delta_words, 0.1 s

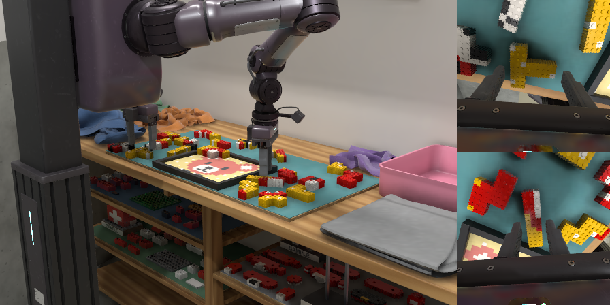R 87 482 1519, 0 100 1, -28 0 -96, 34. L -274 482 1799, 0 100 0, 78 0 -63, 82. Base. Camera 538, -1 28 96, 100 2 0

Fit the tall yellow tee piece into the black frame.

R right 0 tipaway 0 L down 3 tipaway 0 B500500500
